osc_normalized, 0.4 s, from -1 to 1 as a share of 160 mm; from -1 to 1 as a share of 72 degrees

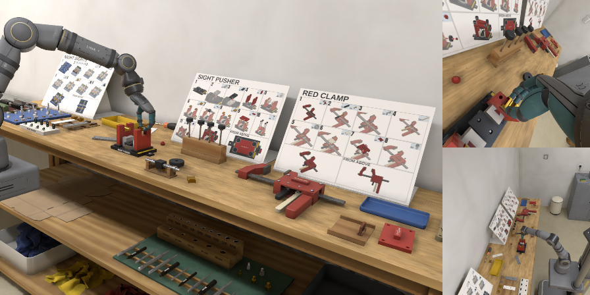R 481 -238 98, 5 21 -98, 6 -98 -20, 13, tips 13 26 104, 20 52 104, 6 51 105. Base. Camera -455 -1148 422, 81 51 -28, 55 -83 7

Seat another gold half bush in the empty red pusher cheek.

[-0.001, 0.003, -0.015, 0.000, 0.002, 0.000, 1.00, 0.000, 0.000, 0.000, 0.000, 0.000, 0.000, 0.000, 0.000, 0.000, 0.000, 0.000, 0.000]
